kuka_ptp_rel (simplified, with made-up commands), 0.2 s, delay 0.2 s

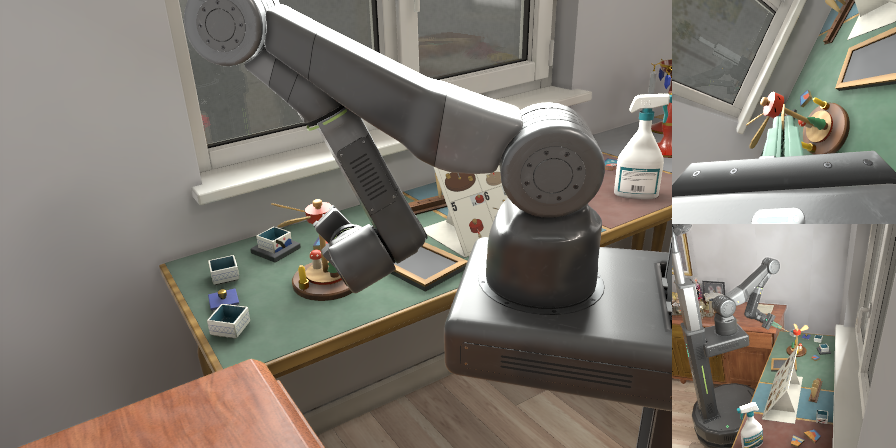R joints -9 70 134 -114 85 76, 406 -123 178, 47 -85 -24, -62 -13 -77, 2. Torso joints 507. Base. Camera 30 753 645, 36 -83 -43, -93 -36 -9

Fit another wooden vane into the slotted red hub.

PTP_REL {A1 2.06, A2 0.59, A3 -0.72, A4 -2.30, A5 1.51, A6 -0.95}
GRIP(0.0)
